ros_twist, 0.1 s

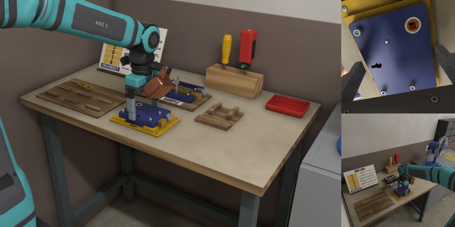R 511 -95 36, 0 0 -100, 99 -17 0, 104. Camera -406 -599 582, 80 36 -47, 41 -91 0

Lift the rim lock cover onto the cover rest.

twist: {linear: {x: -0.001, y: -0.009, z: 0.001}, angular: {x: 0.01, y: -0.11, z: 0.09}}
gripper: {position: 0.104}
